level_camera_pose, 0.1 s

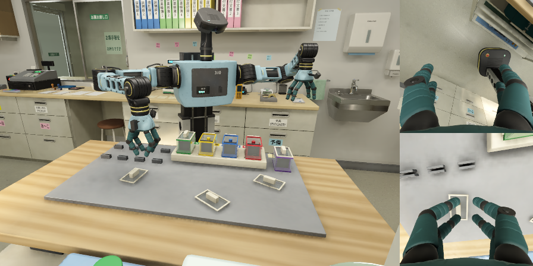R -195 331 741, 2 100 1, 95 -1 -31, 21, tips 18 -18 131, 19 19 131, -19 19 131, -19 -19 131. L 510 216 1146, 0 100 0, -94 0 -33, 112, tips 19 66 131, 19 -66 131, -19 -66 131, -19 66 131. Base. Camera 1281, 0 34 94, 100 0 0
R451583435502600501595499469021t500500500i500500500m500500500r500500500 L628554537500600500406500467112t500500500i500500500m500500500r500500500 B500500500

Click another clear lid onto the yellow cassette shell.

R444592428500600500594500466021m500499500
